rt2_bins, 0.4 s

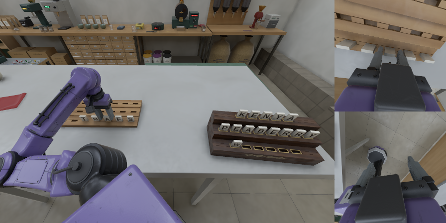R 431 -519 1386, 0 0 -100, -17 -99 0, 94. L 183 556 1100, 0 0 -100, 71 -71 0, 42. Base. Head 45 46. Camera 107 57 1555, 49 49 -72, 71 -71 0

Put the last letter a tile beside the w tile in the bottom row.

0 128 128 128 128 128 128 0 128 128 127 128 128 128 142 128 128 128 128 128
